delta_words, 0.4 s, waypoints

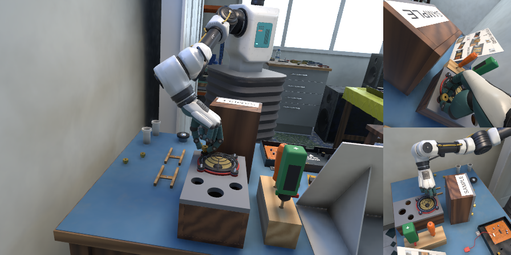R 58 316 671, 0 100 0, 98 1 -20, 14, tips 15 33 123, 24 62 125, 6 63 125, -10 40 63, -21 39 57. Base. Camera 456, 2 36 93, 100 -7 0

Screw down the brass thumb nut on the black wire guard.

R away 1 cw 36 close 14t506538480i497478490m499482490r500501497l500501498 B500500500
